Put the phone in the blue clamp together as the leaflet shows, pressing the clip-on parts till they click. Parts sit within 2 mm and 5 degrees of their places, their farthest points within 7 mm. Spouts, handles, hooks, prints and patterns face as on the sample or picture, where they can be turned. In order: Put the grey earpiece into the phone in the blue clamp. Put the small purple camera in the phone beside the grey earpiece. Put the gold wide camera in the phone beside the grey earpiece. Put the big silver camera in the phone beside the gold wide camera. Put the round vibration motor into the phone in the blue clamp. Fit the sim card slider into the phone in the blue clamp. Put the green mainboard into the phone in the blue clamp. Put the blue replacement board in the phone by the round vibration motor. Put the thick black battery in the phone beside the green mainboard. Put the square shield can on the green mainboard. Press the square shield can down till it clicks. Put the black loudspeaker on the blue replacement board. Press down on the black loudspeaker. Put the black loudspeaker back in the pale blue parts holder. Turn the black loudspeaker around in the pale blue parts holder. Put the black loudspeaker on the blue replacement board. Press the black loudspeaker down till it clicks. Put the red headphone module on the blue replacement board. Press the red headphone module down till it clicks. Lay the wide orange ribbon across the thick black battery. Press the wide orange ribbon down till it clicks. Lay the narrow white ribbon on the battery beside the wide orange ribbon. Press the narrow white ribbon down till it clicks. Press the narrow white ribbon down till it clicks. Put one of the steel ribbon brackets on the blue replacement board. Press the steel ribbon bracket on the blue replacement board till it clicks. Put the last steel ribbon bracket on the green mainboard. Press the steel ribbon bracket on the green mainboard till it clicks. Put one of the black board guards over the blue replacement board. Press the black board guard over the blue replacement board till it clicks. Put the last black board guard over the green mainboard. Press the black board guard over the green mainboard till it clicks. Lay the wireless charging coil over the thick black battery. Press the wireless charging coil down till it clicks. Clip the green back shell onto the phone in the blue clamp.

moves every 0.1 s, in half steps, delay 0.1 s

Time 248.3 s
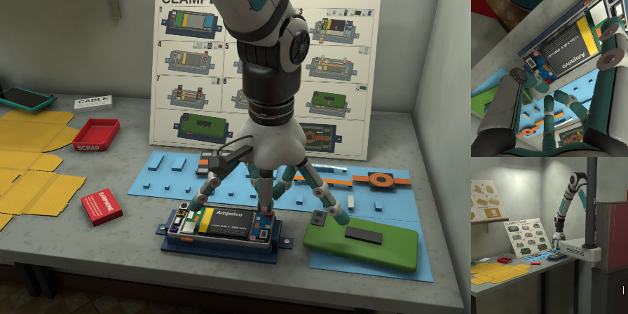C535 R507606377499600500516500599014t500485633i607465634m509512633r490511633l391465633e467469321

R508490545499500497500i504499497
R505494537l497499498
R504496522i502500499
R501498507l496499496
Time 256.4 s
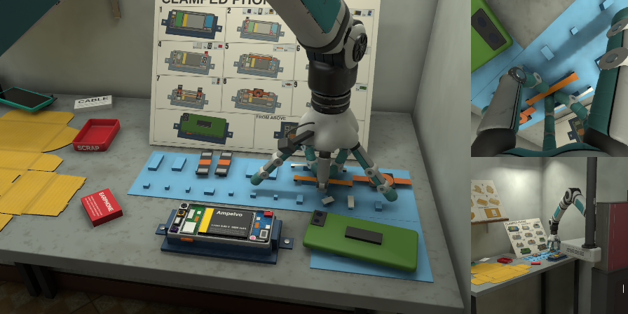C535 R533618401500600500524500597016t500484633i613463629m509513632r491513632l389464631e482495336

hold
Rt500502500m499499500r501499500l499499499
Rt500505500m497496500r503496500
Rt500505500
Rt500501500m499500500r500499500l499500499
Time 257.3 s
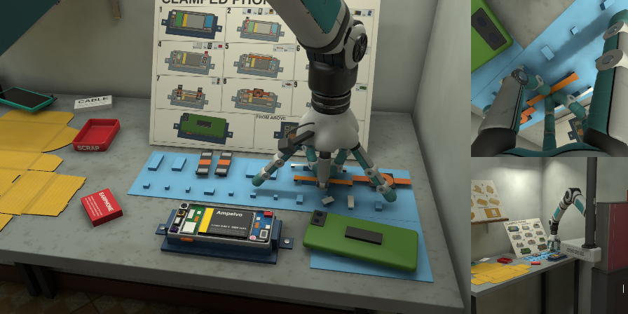C535 R533618401500600500524500597008t500489631i609465633m507510632r493511632l391465633e482495336

Ri498501502l502501502
Ri496501503
hold
Ri498501501l501500501
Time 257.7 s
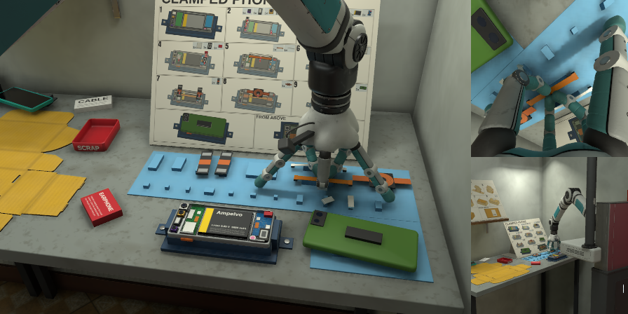C535 R533617401500600500524500597008t500490632i604466636m507510632r493511632l393465634e482495336

R499496497i498501501
R499492497i498501501
R499488497
R501488498
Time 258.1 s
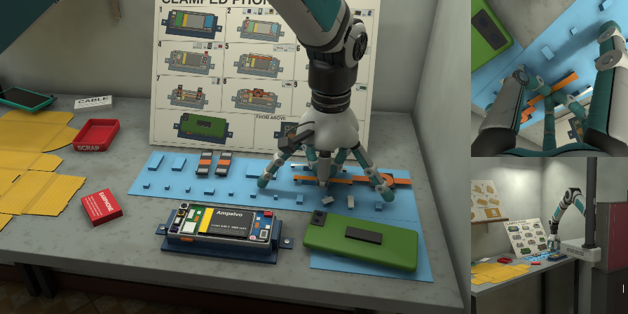C535 R533617401500600500524500597007t500490632i602467637m507509632r493510632l393465635e481495335

R500492500
hold
hold
hold
R497480496
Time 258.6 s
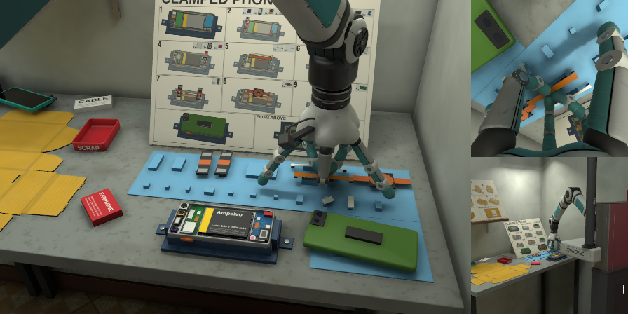C535 R533616401500600500524500597007t500490632i602467638m507509632r493510632l393465635e481494335

R492464494
R476464481
R458474469
R441486457
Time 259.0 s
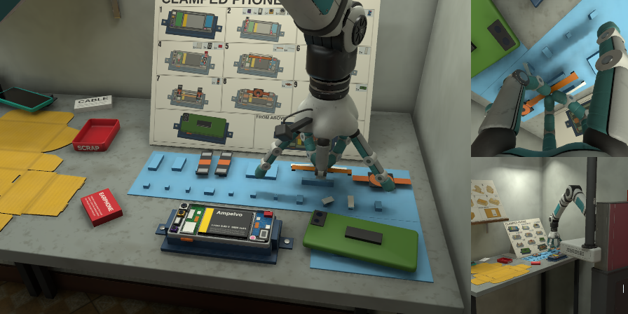C535 R531610399500600500524500597007t500490632i602467638m507509632r493510632l393465635e479489333

R429494451
R424498446
R426498447499498502500
R426498447
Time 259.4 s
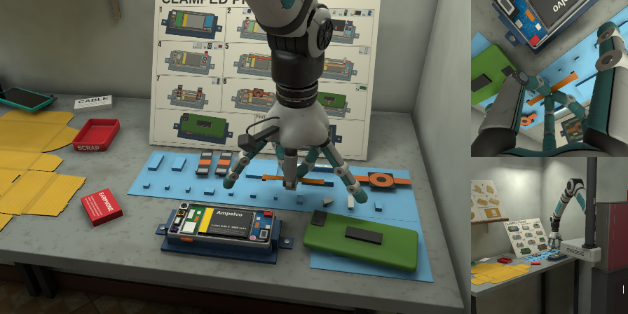C535 R516609389501600500524500597007t500490632i602467638m507509632r493510632l393465635e472478328

R426498447
R427498445
R430500449
R443500458
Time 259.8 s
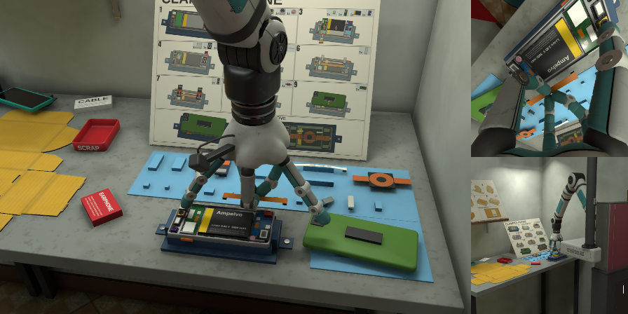C535 R500609378500600500523500597007t500490632i602467638m507509632r493510632l393465635e464469322

R460504469
R480512482
R493518492
R499514497
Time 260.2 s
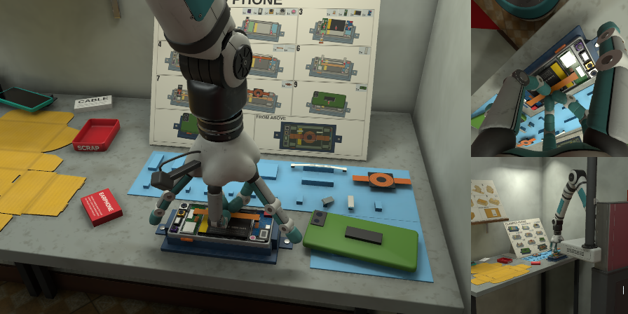C535 R491611372500600500523500597007t500490632i602467638m507509632r493510632l393465635e461466320

hold
hold
R501498498
hold
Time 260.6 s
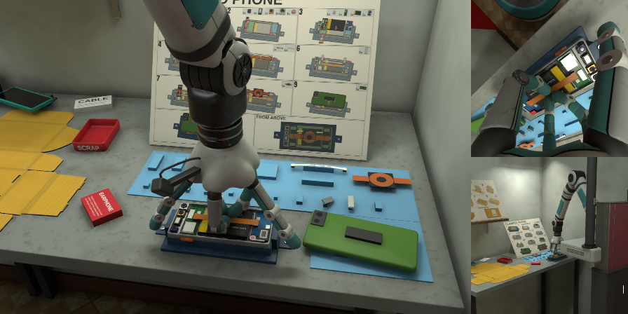C535 R491612372500600500523500597007t500489632i602467638m507509632r493510632l393465635e461466321

hold
hold
R501500498500498500500
hold
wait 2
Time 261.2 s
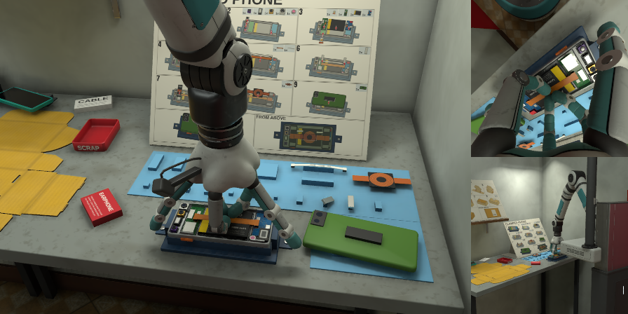C535 R491612372500600499522501598007t500489632i602467638m507509632r493510632l393465635e461467321

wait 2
Ri501500500
Rt500498500i505498497m501501500r500501500l497499498
Rt500495501i508497494m502503501r498503501l496499496
Rt500495501i509497492m502504501
Rt500496501r498503501l496499496
Rm502503501l496499497
R501492498
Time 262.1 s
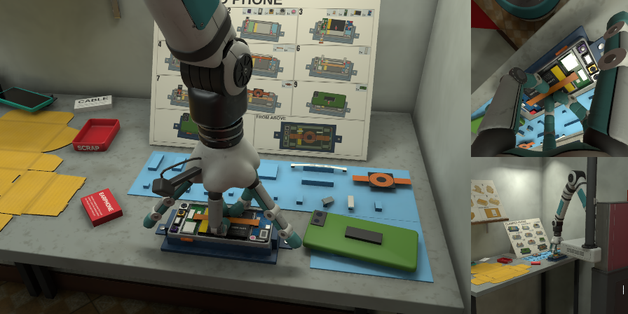C535 R491612372500600499522501598015t500484632i612464630m509512632r491512632l393465634e461467321

R501480498t500499500r499502500
R501470503r500501500l497499497
R503466511m500499500
R506472526r500499500l498499498
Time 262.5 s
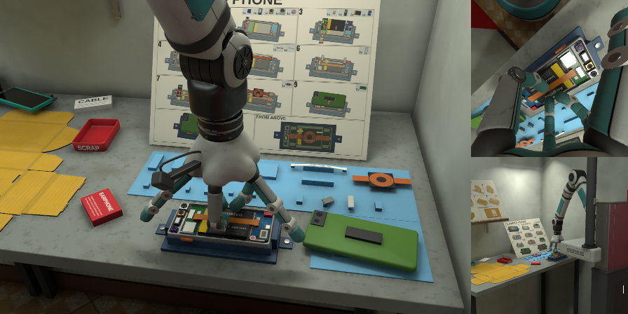C535 R491608372500600500522500598018t500483633i613463629m510514633r490514633l389464631e459464319

R509484543
R509492548
R508494540
R506496523
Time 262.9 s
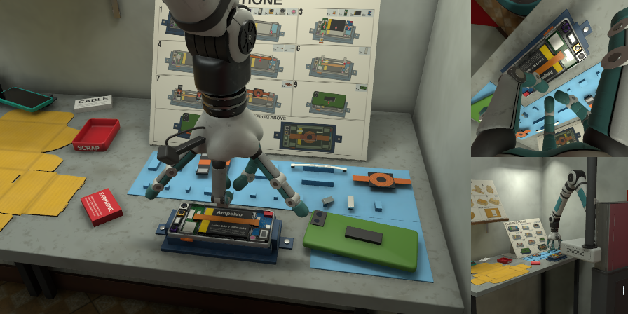C535 R493605380500600499522501598017t500483633i613463629m510513633r490513633l387463629e460466321

R502498508
hold
hold
hold
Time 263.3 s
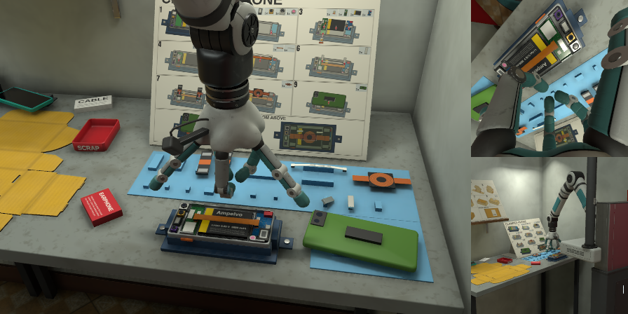C535 R493605384500600499522501598017t500483633i613463629m510513633r490513632l387463629e460468323

hold
Rt500497500m502503500r498503500
R501500498t500493500m504506500r496506500
R501502498t500490500m506509500r494509500
R501504498t500489500m506510500r493510500
Rt500489502m507510502r493510502
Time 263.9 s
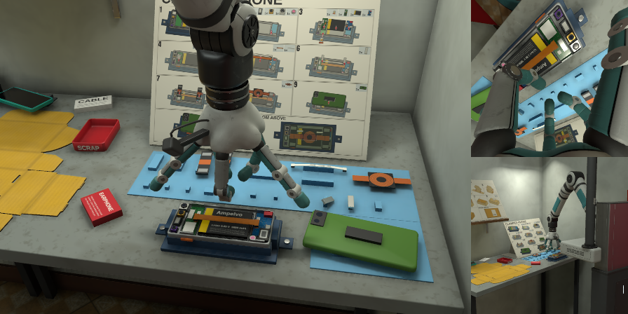C535 R494605384500600499522501598036t500474633i613463629m515521633r485521632l387463629e460468323

R499502497t500489506m507510506r493510506
R499502497t500490509m507509509r493509510
R499504497t500490511m505507510r494509512
Rt500491508m506508508r495507508
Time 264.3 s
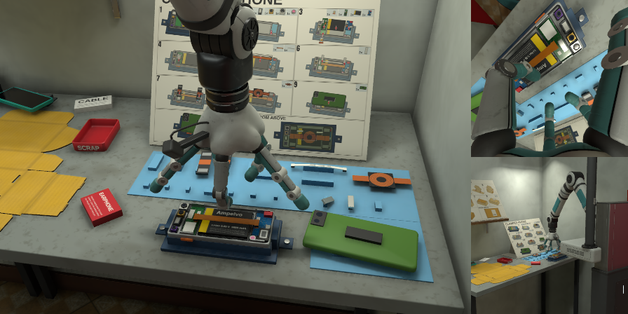C535 R493606384500600499522501598061t500462640i613463629m522531640r477531640l387463629e460468323

R501502498
R501502498
R501504498r499501501
R501506498
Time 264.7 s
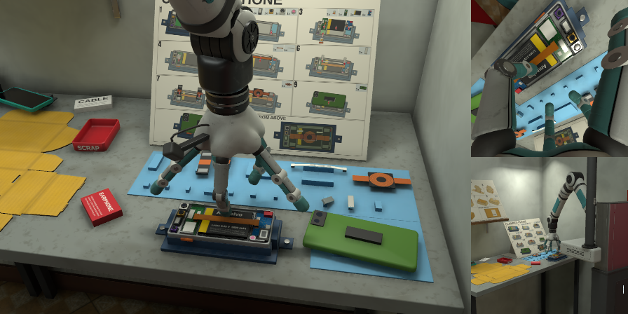C535 R493607384500600499522501598075t500454646i613463629m527537646r474536646l387463629e461469324

R501510498
R501512498
R501516498
R501520498503500499500
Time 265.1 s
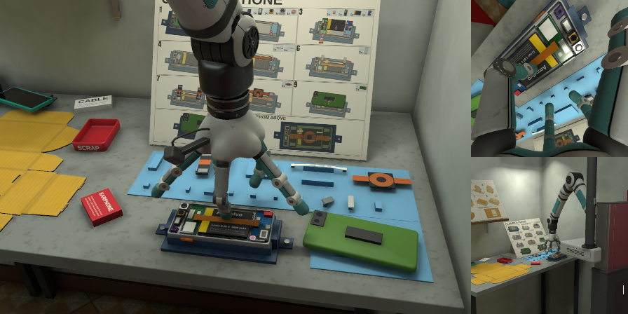C535 R494609384500600499522501598076t500454646i613463629m527537646r473537647l387463629e461470325

R501526498
R499532497t500500502
R501536498
R501536498
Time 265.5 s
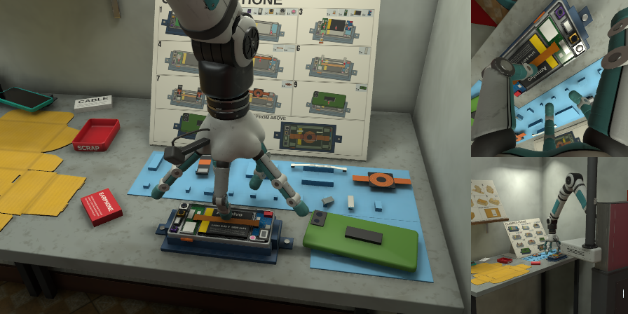C535 R493609383500600497522503597076t500455644i613463629m527537646r473537647l387463629e462471326

Rt500498504
hold
hold
Rt500497505
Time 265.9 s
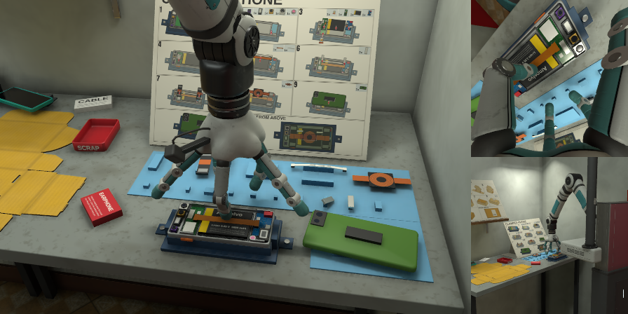C535 R494609383499600495522505597075t500455645i613463629m527537646r473537647l387463629e462471327

hold
hold
hold
R499528497t500496503
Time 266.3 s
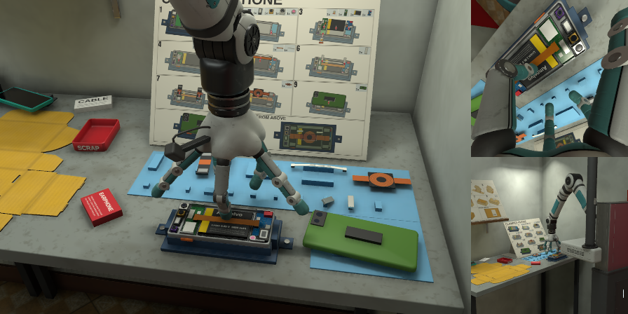C535 R494609384499600495523505597075t500455647i613463629m527537646r473537647l387463629e462471327

R499516497
R499504497
R500490496
R500480496t500496501
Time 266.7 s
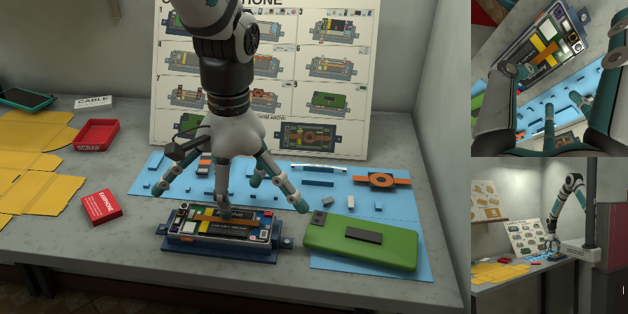C535 R494608384500600497522503597077t500453649i613463629m527537646r473537647l387463629e461470325

R500470496t500499499
R499476497t500502498
Rt500503498
R501500498t500502498
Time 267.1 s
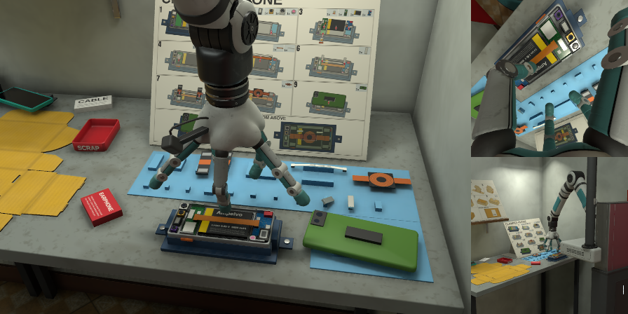C535 R493604384500600500522500598077t500453648i613463629m527537646r473537647l387463629e460467322

hold
hold
hold
R509498505t500502500m499499501r501498500
R518500512t500505496m497496498r503495496
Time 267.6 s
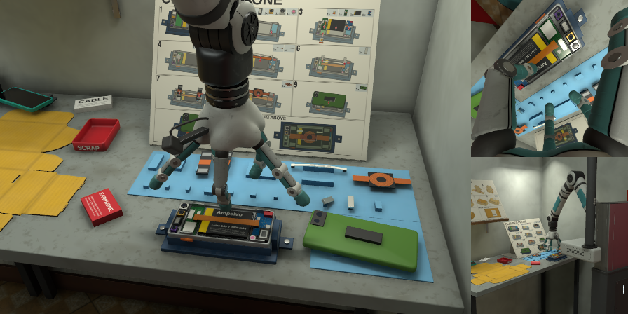C535 R494604384500600500522500598076t500454647i613463629m527537646r473537647l387463629e460467322

R533500520t500509492m495493494r505493492
R544500528498500499500t500510488m494492489r506492488
R554500535t500511490m494492489r506492490
R558502540498498499500t500510494m494492492r506492493
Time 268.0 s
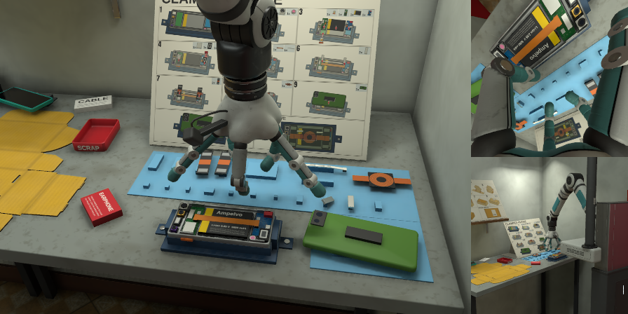C535 R501604389500600499522501598055t500465637i613463629m521529638r479528637l387463629e463470325

R562500542498498499500t500507497m494492496r507491497
R563500543t500504499m494492498r506492499
R563500543498498499500t500503500m494492500r506492500
R562500542t500503500m494491500r503496500
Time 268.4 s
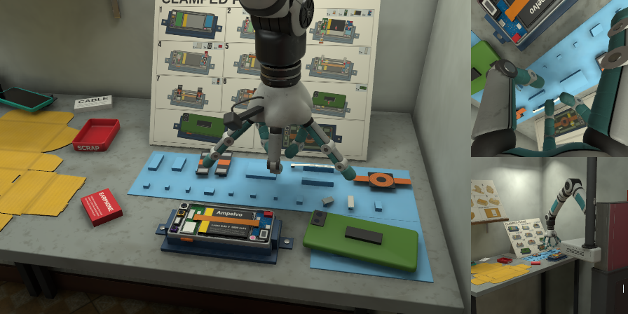C535 R516605400501600497520503598032t500474633i613463629m513519633r487518633l387463629e471482332

R560500541t500504500m497496500r503496500
R558500540499500497500t500504500m497496500r503496500
R550504533t500505500m499498500
R540508526t500505500
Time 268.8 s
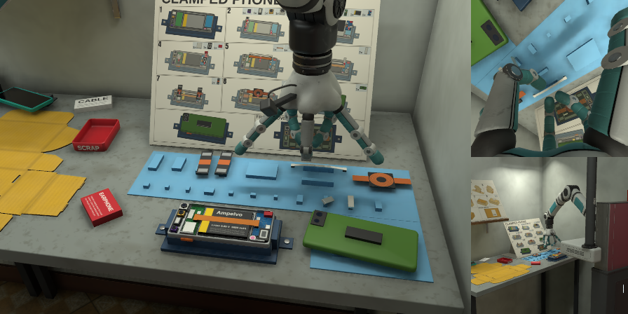C535 R528605408501600496520504598022t500478633i613463629m510514633r490514633l387463629e476490336

R529516518t500505500
R517524511t500501499m499499499r501499499
R507526504t500503497i497501503m497496497r503497497l502501502
R502520501t500502500i500500501m500500499r500500499l501500500
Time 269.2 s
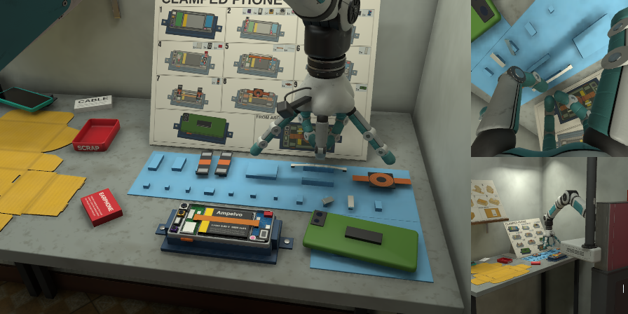C535 R533610412501600496520504598015t500483632i612463629m509512632r492512632l387463629e480500340

Rr499501500l500500499
R499502497500498500500i501500499m501502501l499500499
Rr499501501
Ri502499498
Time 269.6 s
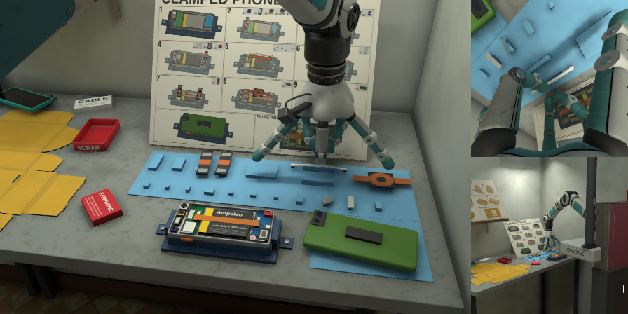C535 R533611412502600496520504598015t500485632i611464631m509512632r491512632l387464629e480501340

hold
Ri503499497
Ri501500499
hold
R499500497i501500499
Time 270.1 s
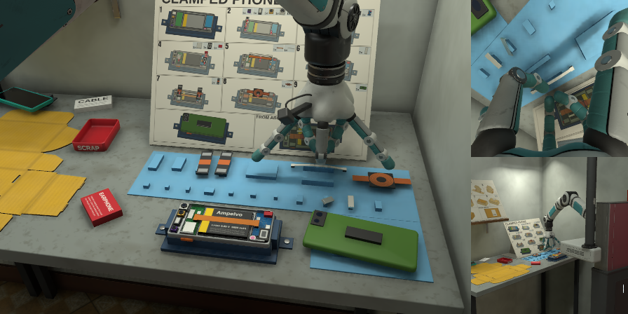C535 R533611412502600496519504598015t500485632i612464630m509512632r491512633l387464629e480501340

R499510497i502499498
R499522497
R499528497
R499522497i501500499
